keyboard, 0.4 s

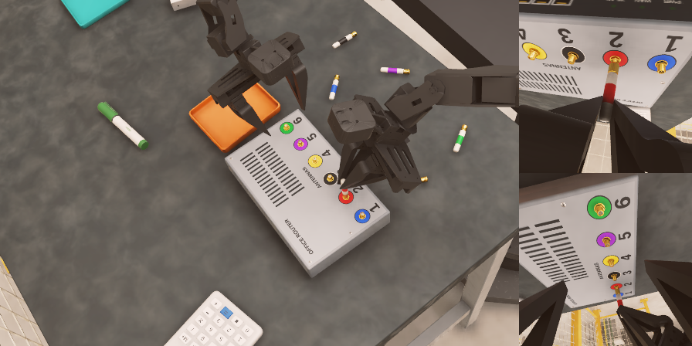R -112 803 523, 32 85 -42, 80 -1 60, 66. L -29 820 413, -66 72 -24, 33 -1 -94, 8. Camera 916, -16 87 47, 98 18 0

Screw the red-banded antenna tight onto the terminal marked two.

R> x1 L> k1 e32 l1 x4
